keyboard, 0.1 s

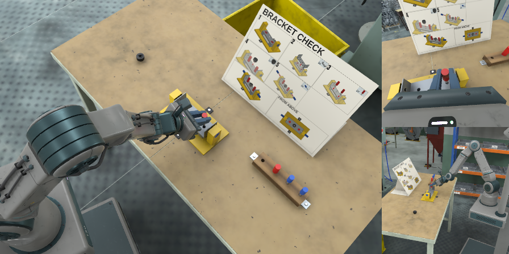R 57 909 516, 70 55 45, 54 0 -84, 17. Base. Camera 1013, 1 88 47, 100 -2 0

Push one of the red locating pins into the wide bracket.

> f3 x17
